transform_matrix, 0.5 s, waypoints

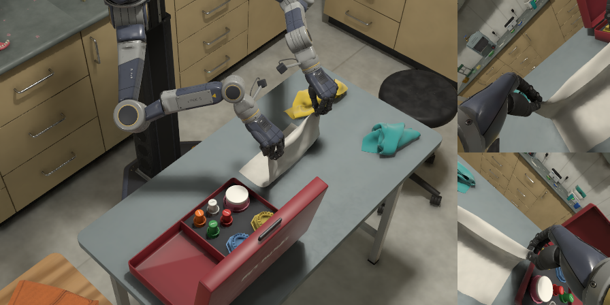R 566 -128 960, 7 1 -100, 99 10 7, 0, tips 17 44 122, 24 57 125, 6 54 124, -10 43 56, -22 42 51. L 565 111 959, 7 -1 -100, -99 11 -7, 0, tips 15 -38 125, 26 -47 125, 8 -50 126, -10 -43 56, -22 -42 51. Base. Camera 1310 -1147 2353, -45 50 -74, 74 67 0
right matrix: -0.105 0.992 0.071 0.566 0.995 0.104 0.011 -0.128 0.004 0.071 -0.997 0.960; gripper: 0.000; thumb: 0.017 0.044 0.122; index: 0.024 0.057 0.125; middle: 0.006 0.054 0.124; ring: -0.010 0.043 0.056; little: -0.022 0.042 0.051
left matrix: -0.109 -0.992 0.067 0.565 -0.994 0.109 -0.007 0.111 0.000 -0.068 -0.998 0.959; gripper: 0.000; thumb: 0.015 -0.038 0.125; index: 0.026 -0.047 0.125; middle: 0.008 -0.050 0.126; ring: -0.010 -0.043 0.056; little: -0.022 -0.042 0.051
base: 0.000 0.000 0.000

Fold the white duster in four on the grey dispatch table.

right matrix: -0.107 0.994 -0.001 0.616 0.994 0.107 -0.001 -0.128 0.000 -0.001 -1.000 0.910; thumb: 0.017 0.056 0.117; index: 0.022 0.050 0.122; middle: 0.006 0.047 0.120; ring: -0.010 0.042 0.057; little: -0.021 0.041 0.052
left matrix: -0.101 -0.995 -0.003 0.616 -0.995 0.101 0.004 0.112 -0.004 0.003 -1.000 0.909; thumb: 0.018 -0.062 0.116; index: 0.020 -0.037 0.120; middle: 0.005 -0.038 0.120; ring: -0.011 -0.044 0.056; little: -0.021 -0.042 0.051
